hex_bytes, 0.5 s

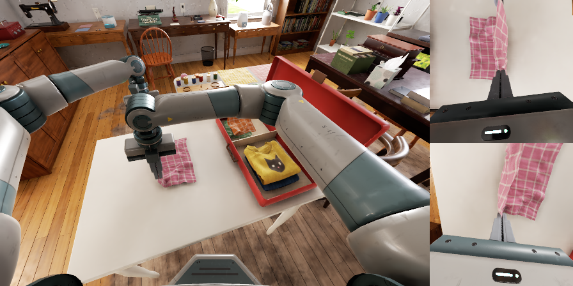R -196 491 292, -11 99 -5, 94 12 30, 2. L -262 490 499, 13 93 -33, -92 -2 -40, 1. Base. Head 0 48. Camera 584, 0 75 67, 100 0 0

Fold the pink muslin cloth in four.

7D69F781F888783809FFC85D5E58877B371F50FFFF800800800800800
